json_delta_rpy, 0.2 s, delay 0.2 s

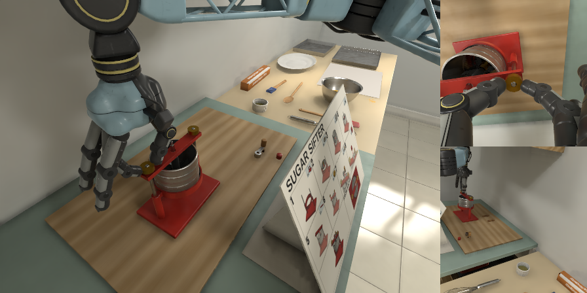R 711 50 208, 1 0 -100, 24 97 0, 20, tips 0 -23 175, 30 100 174, 0 20 177, -30 102 174. Camera 432 249 510, 38 -67 -64, -87 -50 1

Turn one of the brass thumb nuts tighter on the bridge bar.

{"arm": {"position": {"x": -0.1, "y": 0.2, "z": 0.0}, "grip": 0.14, "thumb": {"thumb_x": 0.0, "thumb_y": -7.1, "thumb_z": 2.0}, "index": {"index_x": 0.0, "index_y": 1.3, "index_z": -0.1}, "middle": {"middle_x": 0.0, "middle_y": 10.4, "middle_z": 3.2}, "ring": {"ring_x": 0.0, "ring_y": 1.6, "ring_z": -0.3}}}
